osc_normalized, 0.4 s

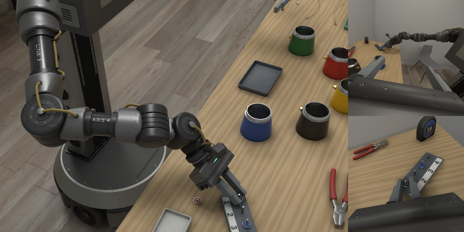R 704 -410 31, 76 -6 -64, -8 -100 0, 18. L 549 109 254, -18 -97 -17, -98 17 5, 110. Camera 864 -1015 860, -35 64 -68, 89 46 -2

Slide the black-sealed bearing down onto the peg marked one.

[0.001, -0.001, -0.025, 0.000, 0.000, 0.000, 1.00, 0.000, 0.000, 0.000, 0.000, 0.000, 0.000, -1.00]
